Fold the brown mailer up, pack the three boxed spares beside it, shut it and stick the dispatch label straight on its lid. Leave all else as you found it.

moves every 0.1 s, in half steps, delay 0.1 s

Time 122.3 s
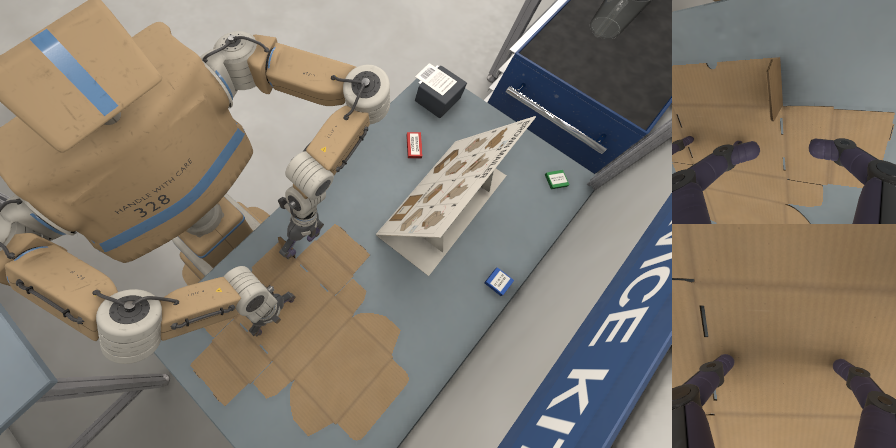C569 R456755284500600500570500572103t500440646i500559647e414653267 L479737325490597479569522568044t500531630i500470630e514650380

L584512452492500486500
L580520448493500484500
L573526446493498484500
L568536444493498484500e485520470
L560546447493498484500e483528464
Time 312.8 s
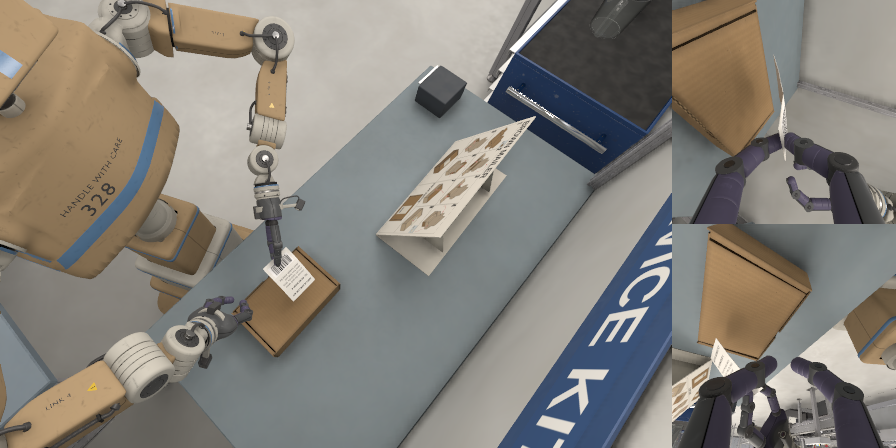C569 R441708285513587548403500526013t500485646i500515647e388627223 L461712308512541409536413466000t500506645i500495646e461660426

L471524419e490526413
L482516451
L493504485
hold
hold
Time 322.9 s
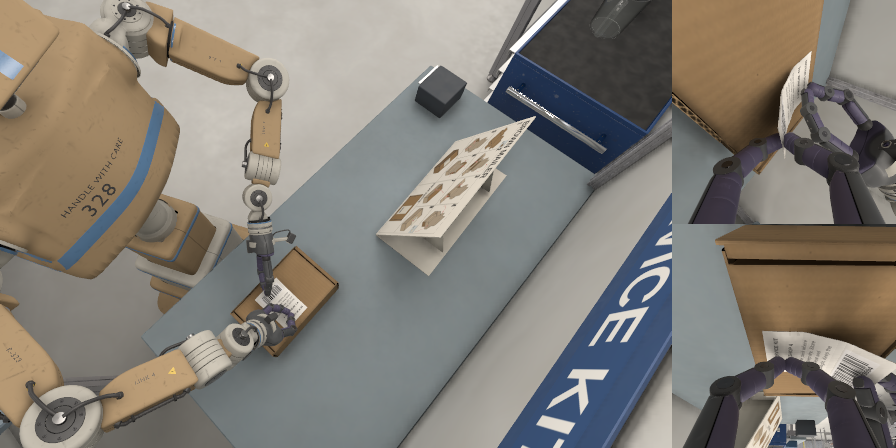C569 R468735282534587536427500569000t500494645i500507646e400646233 L453731296505551414544421457000t500506645i500494646e457671407

R498512501i500497499
R496512501t500504499i500494498
R496512501t500507497i500489495
Rt500508497i500487495
Rt500508497 L500498500
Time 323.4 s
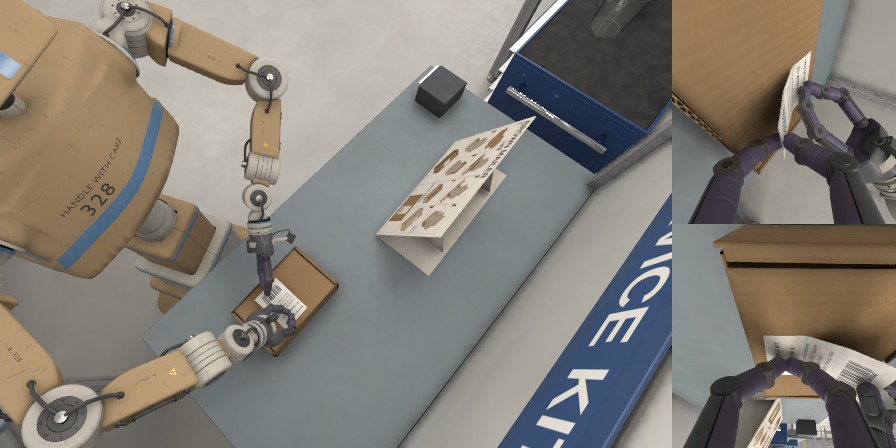C569 R468736281535586537427500569000t500496645i500507646e400647233 L453731296506551414544421457000t500506645i500494646e457671407

Ri500487495 L502498499
L502498499
Rt500508497 L502498499t500497499i500506498
Ri500486494 Lt500501500i500501500
Lt500502500i500498500
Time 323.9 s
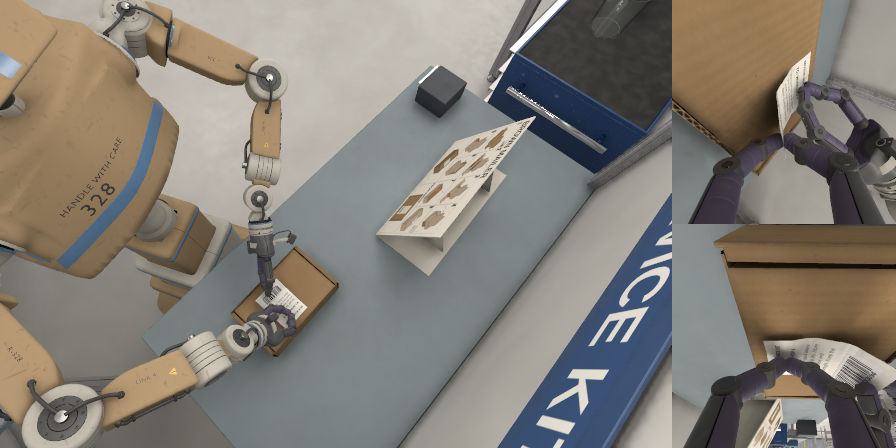C569 R468736281535586537428500569000t500496645i500507646e400647233 L454732296505551414544421456000t500507646i500493646e457671407

Lt500504500i500496500
Rt500508497 Lt500509500i500490500
Li500489500
Li500489500
Lt500503500i500492500
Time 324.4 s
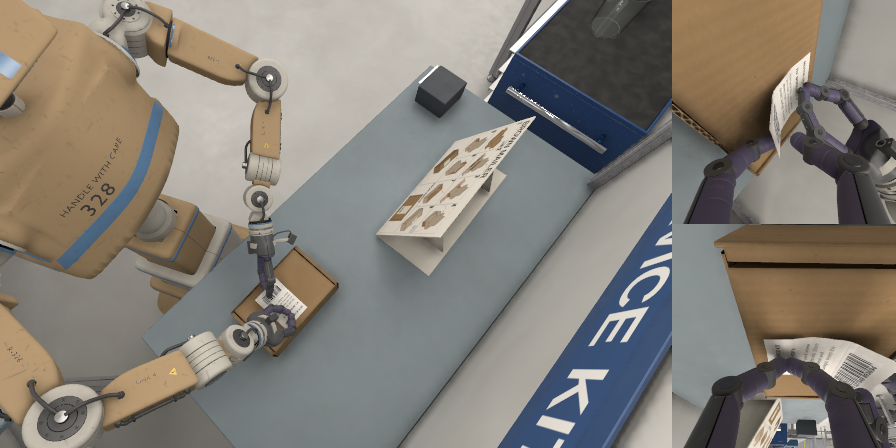C569 R468736281535586537428500569000t500496645i500508646e400647233 L454732296506551414544421457017t500516646i500483646e457671407

hold
hold
Li500500501
hold
Li500502500
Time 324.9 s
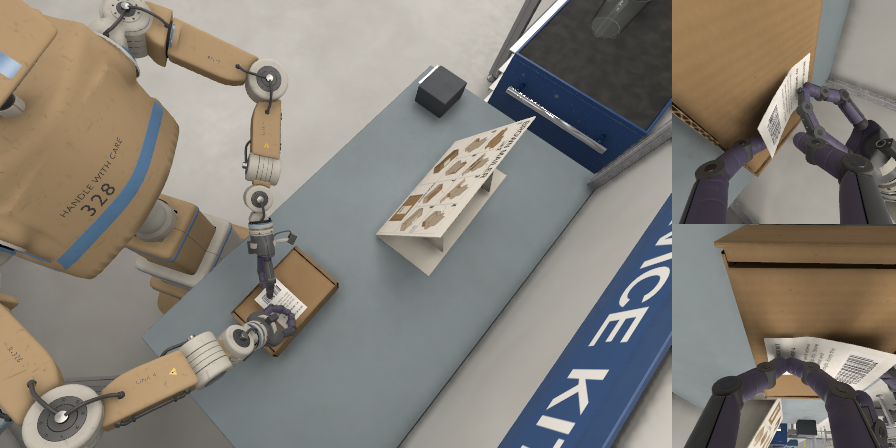C569 R468736281535586537428500569000t500496645i500508646e400647233 L454732296506551414544421457022t500518646i500479647e457671407

L498496501i500503500
L499494503i500503500e503492495
L497492503i500503500
L494492506
L492494507i500502500
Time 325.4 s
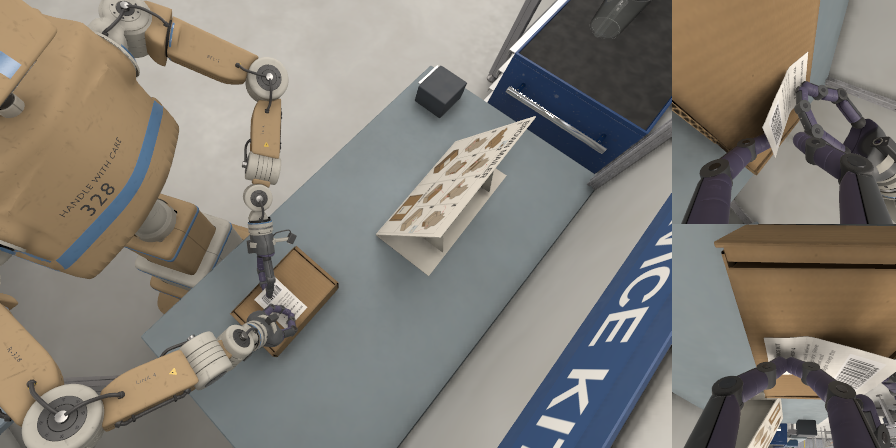C569 R468736281535586537427500569000t500496645i500508646e400647233 L454731296506551414544421457019t500518646i500482647e458669407

L490496508
L489496510
L489494510
L489494510i500500499
hold
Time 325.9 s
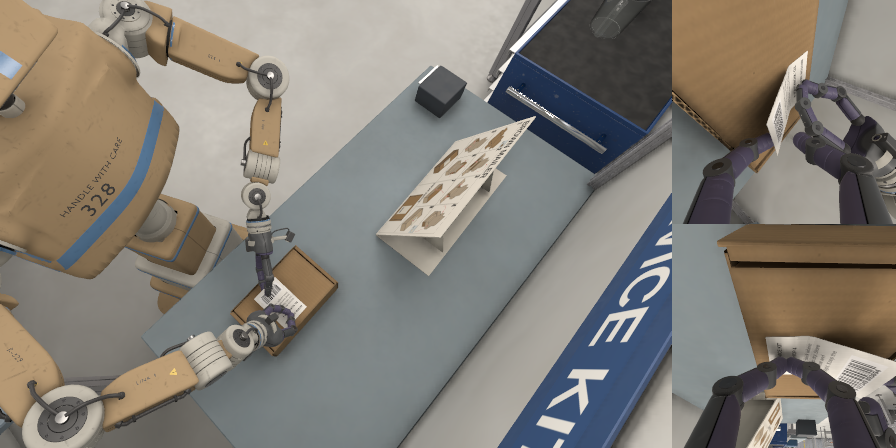C569 R468736282535586537427500569000t500497645i500508646e400647233 L453730297506550414544421457018t500518646i500483648e458669408

Li500500498
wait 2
L494496506
L492496509
L491496509
L489496510
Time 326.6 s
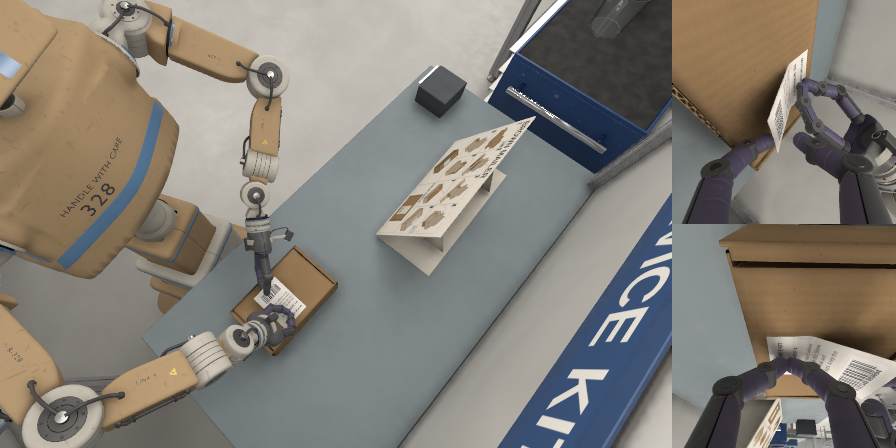C569 R468736282535586537427500569000t500497645i500508646e400647233 L452730298506550414544421457018t500518646i500483647e458669408

L491494511
L492496509i500500501
L494496508
L492496507
L494496506
